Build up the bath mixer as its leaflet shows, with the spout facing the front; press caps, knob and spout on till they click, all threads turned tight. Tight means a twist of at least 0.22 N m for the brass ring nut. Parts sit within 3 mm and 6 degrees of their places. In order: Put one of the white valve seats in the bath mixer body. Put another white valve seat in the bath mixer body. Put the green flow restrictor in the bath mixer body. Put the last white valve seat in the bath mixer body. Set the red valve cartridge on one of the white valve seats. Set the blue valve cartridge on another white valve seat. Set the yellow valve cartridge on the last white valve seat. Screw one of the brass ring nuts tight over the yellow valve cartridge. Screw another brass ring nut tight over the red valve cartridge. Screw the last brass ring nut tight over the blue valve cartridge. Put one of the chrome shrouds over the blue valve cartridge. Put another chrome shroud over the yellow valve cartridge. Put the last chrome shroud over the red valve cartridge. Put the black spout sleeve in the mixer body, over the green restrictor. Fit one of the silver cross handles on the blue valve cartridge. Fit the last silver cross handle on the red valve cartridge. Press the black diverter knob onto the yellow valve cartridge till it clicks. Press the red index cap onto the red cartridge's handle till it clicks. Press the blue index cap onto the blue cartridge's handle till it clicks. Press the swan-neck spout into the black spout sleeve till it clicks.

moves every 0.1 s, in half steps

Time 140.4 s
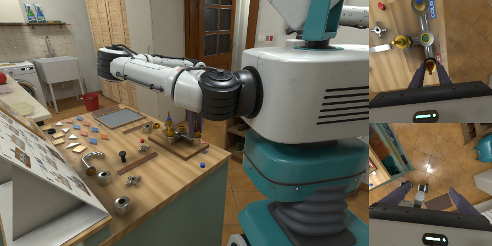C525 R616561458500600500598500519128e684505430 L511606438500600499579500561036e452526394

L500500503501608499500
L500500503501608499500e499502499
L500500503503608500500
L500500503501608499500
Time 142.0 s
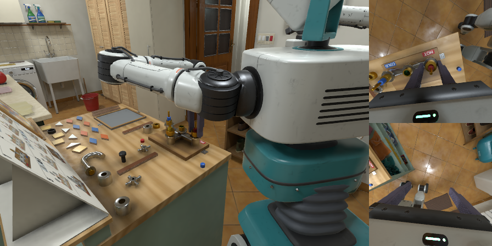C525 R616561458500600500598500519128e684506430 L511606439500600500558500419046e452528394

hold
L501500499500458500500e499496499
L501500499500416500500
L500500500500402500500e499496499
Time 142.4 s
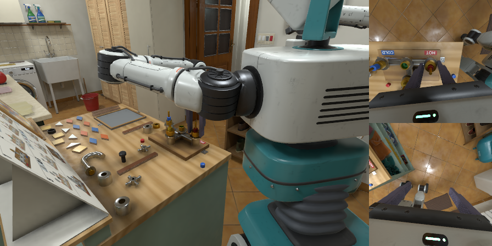C525 R616561458500600500598500519128e684505430 L511606438500600500580500440046e452528394

L500496500500410500500
L500472500500444500500
L500444500500480500500
L496418504500496500500e500466489
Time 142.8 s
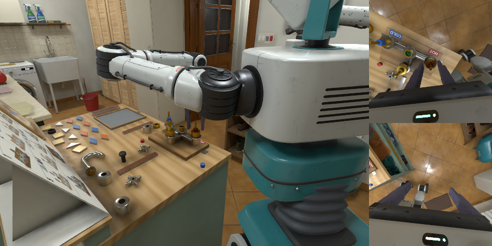C525 R616561458500600500598500519128e684505430 L511598438500600500598500480046e452525393

L489406509500498500508e503458486
L468420530503492500500
L446446554506486500500
L432478568506482500500
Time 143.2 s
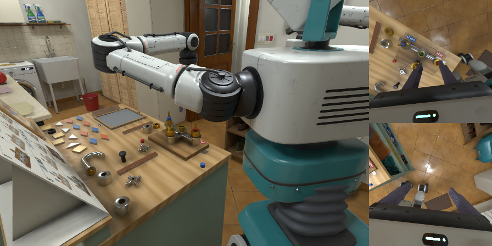C525 R616561458500600500598500519128e684506430 L503583447501600503599500488054e452519390

L425500575507480501500
L421510577509478503500
L421512577510478501500e502506507
L423512578510478501500e504502510
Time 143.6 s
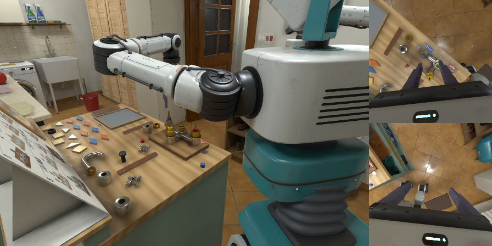C525 R616561458500600500598500519128e684506430 L486584464500600509600500504054e452521391

L423512578510478501500
L424516577509480503500
L425520575509480503500
L435534568509482503500
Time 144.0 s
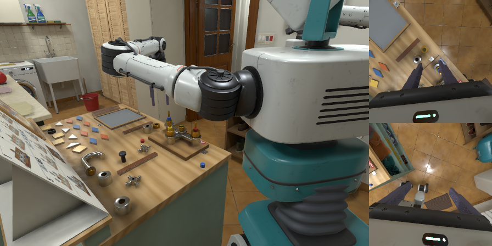C525 R616561458500600500598500519128e684505430 L470588480498599513598500520054e455523396

L449550556509486503500
L467564543506492503500
L481570532504496501500e510524518
L489572520
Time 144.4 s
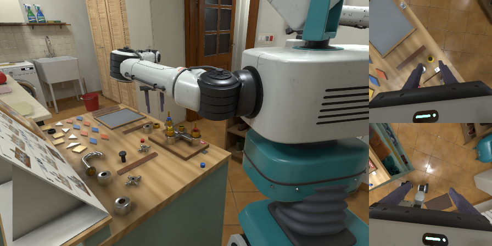C525 R616561458500600500598500519128e684505430 L463601488496599516597499525054e458529402

L496570513
L497566511
L499556510
L499534507
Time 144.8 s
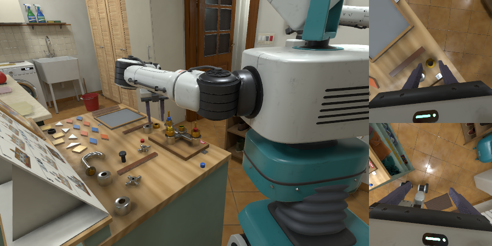C525 R616561458500600500598500519128e684505430 L463614490496599517597500525054e459535405

L500516503
hold
hold
hold
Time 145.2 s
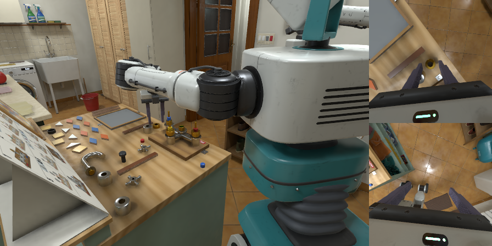C525 R616561458500600500598500519128e684505430 L463616490496598517597500525054e460536405

L499524504
L499544504500500500471
L500536503
hold
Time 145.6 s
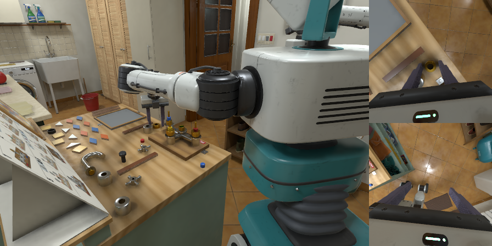C525 R616561458500600500598500519128e684505430 L462622491496599517597500525054e461539407

hold
hold
hold
hold
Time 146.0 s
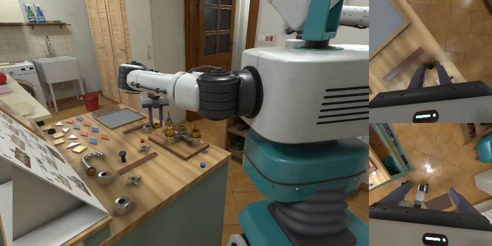C525 R616561458500600500598500519128e684505430 L462622491496598517597500525036e461539407

hold
L500474497e496482496
L503448491e491466489
L512426481500496500500
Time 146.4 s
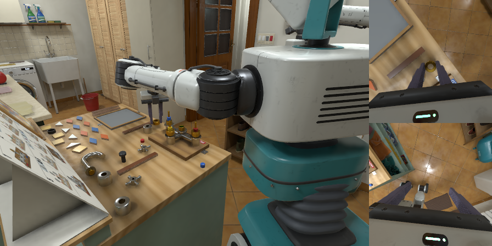C525 R616561458500600500598500519128e684505430 L463616491496598517597500525036e460535405

L523418470500490500500
L533416460500484500500
L540424452499480499500
L546428449497478500500
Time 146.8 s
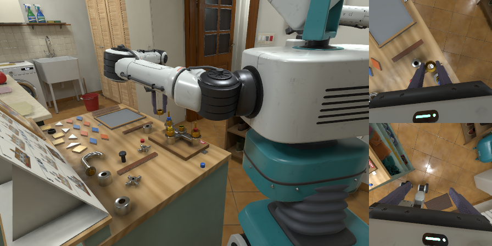C525 R616561458500600500598500519128e684505430 L470597481493598517593500538036e455527398

L547428448497476500500
L546428449499476499500e495462479
L543438452497478497500
L530478468499486499500
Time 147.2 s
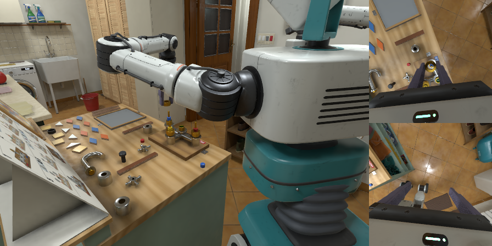C525 R616561458500600500598500519128e684505430 L479584471491598516586500551036e453520393

L515516484499494499500
L506526494
L501516499
hold
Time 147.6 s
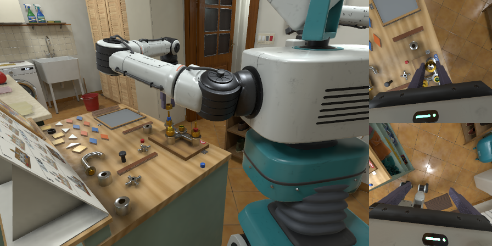C525 R616561458500600500598500519128e684505430 L481587469491599515585500553036e453521393

hold
hold
L500524500
L501550499
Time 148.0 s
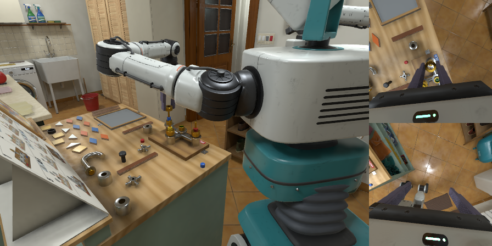C525 R616561458500600500598500519128e684505430 L481591469491599515585500553036e453522393

L501562499
L501558501
L500548500e500510503
L500534500
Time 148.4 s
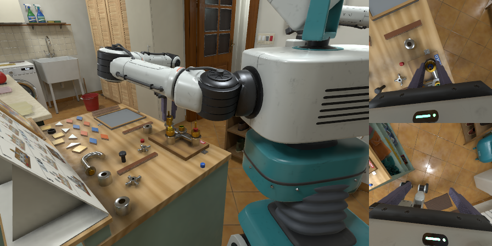C525 R616561458500600500598500519128e684505430 L481603469491599515585500553036e452526394

L501516501
hold
hold
hold
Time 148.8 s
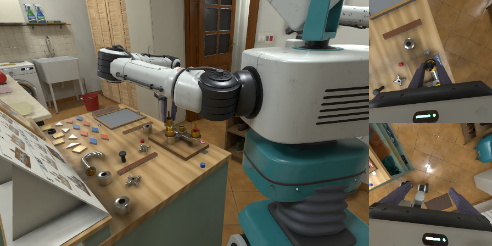C525 R616561458500600500598500519128e684506430 L481604469491599515585500553036e452527394

L503498500500498500510
hold
hold
hold
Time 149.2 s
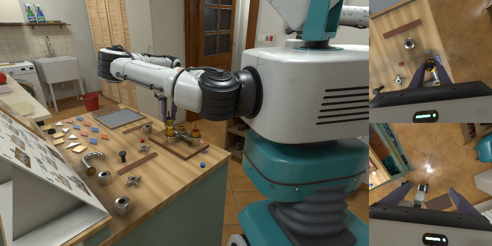C525 R616561458500600500598500519128e684505430 L481604469491598514584500554036e452527394

hold
hold
hold
hold
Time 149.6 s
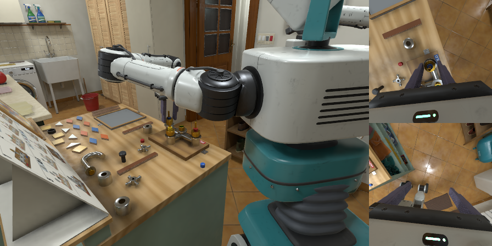C525 R616561458500600500598500519128e684505430 L481604469491599514584500554046e452527394

L499502499496500496500
L500502497488500492500
L501504499483500489500
L503504497480502489500
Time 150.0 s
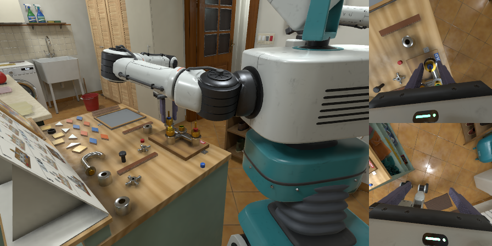C525 R616561458500600500598500519128e684505430 L482605469497600505584500554046e454527396

L501502496484480490500
L499500499494442494500
L499500499499416499500
L500500500500408500500e500492497
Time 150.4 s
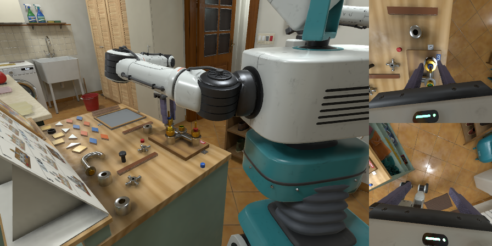C525 R616561458500600500598500519128e684505430 L482605468500600500551500586046e455528399

L500502500500408500500
L500500500500408500500
L500500500500408500500e501496501
L500500500500408500500
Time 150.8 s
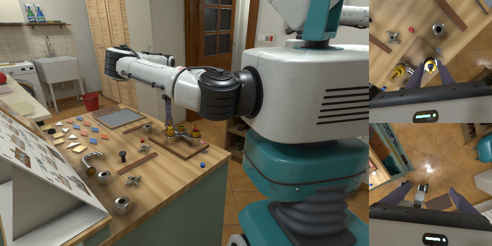C525 R616561458500600500598500519128e684505430 L481605468500600500484500599046e456527399

L500500500500408500500
L500500500500408500500e501490499
L500500500500430500500
L501498501500466500500
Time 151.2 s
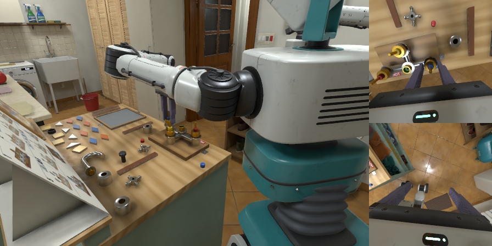C525 R616561458500600500598500519128e684506430 L482605468500600500433500574046e456526399

L500500500
hold
L500500500500502500479
L500500500
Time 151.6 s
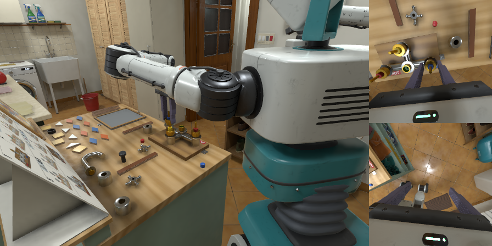C525 R616561458500600500598500519128e684506430 L482605468500600500432501574046e456526399

hold
hold
hold
hold
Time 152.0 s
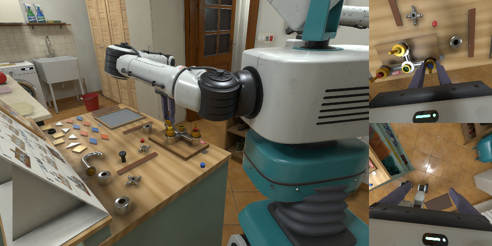C525 R616561458500600500598500519128e684506430 L481605469500600500432500574035e456526399

hold
hold
L500502500
L500502500500508500500
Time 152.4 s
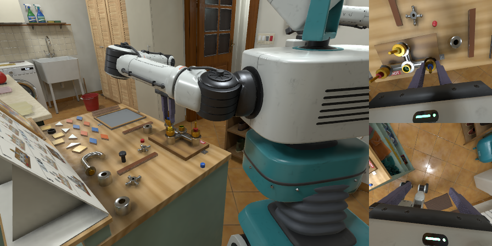C525 R616561458500600500598500519128e684506430 L481605469500600500433500574035e456526399

L500504500500544500500
L500504500500584500500
L500504500500602500500e499504499
L500504500500606500500
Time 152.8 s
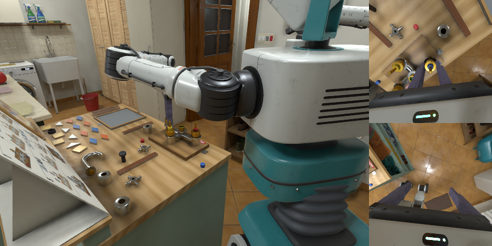C525 R616561458500600500598500519128e684505430 L482605468500600500488500599035e456527399

L500504500500608500500
L500504500500608500500e499504499
L500504500500608500500
L500504500500608500500
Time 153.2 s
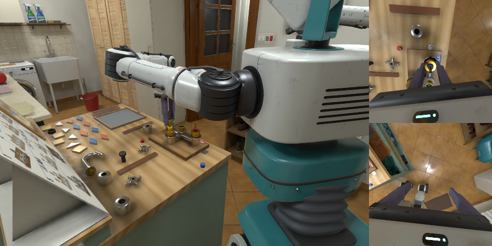C525 R616561458500600500598500519128e684505430 L481605468500600500563500577035e456528399

L500504500501608499500
L500504500500606500500e500500500
L500504500500606500500
L501504501500608500500
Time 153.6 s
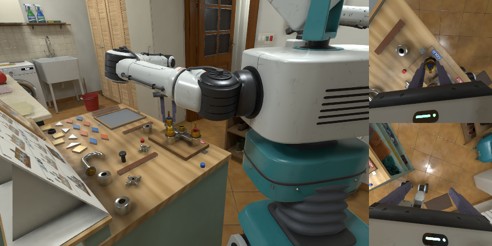C525 R616561458500600500598500519128e684506430 L481605468500600500598500519035e455528399

L501504501500608500500
L501504501500608500500e500502500
L501504501500606500500
L501504501500606500500
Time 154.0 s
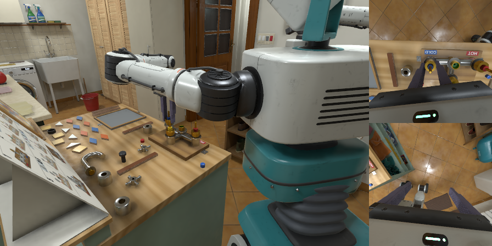C525 R616561458500600500598500519128e684506430 L481605468500600500575500434035e455530399

L501504501500608500500e499506499
L501504501500608500500
L501504501500608500500e500500500
L501504501500608500500
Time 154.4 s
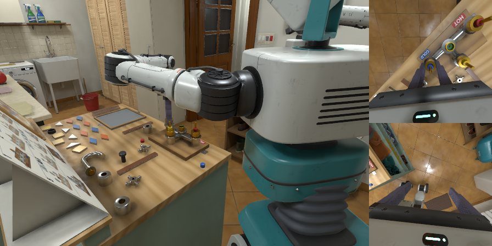C525 R616561458500600500598500519128e684505430 L481605468500600500515500401035e455530399

L503504500500608500500
L503504500500606500500
L503504500500606500500e500502500
L503504500500608500500
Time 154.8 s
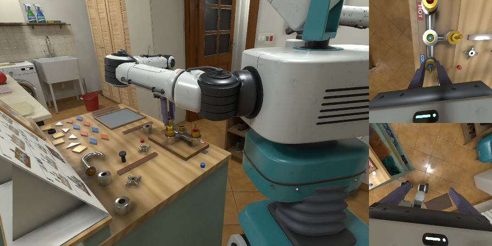C525 R616561458500600500598500519128e684506430 L481605469500600500432500427035e455531399

L501504499500608500500
L501504499500608500500e500498500
L501504499500608500500
L501504499500600500511
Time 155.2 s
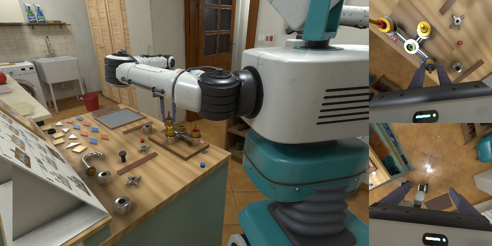C525 R616561458500600500598500519128e684505430 L481605469500600500401500489035e455531399

L501504499500562500500
L501504499500522500500
hold
hold
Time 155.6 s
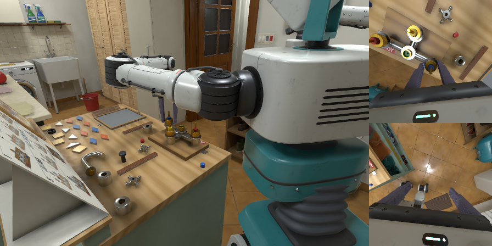C525 R616561458500600500598500519128e684506430 L482606468500600500401500517046e455532399

L499498501
L499498501500492500500
L499498501500454500500
L500500500500412500500e501492501
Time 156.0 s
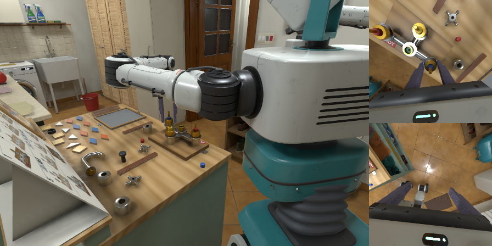C525 R616561458500600500598500519128e684505430 L481605468500600500400500493046e455532399

L500500500500394500500
L501500501500392500500
L500500500500392500500
L500500500500390500500e501492501
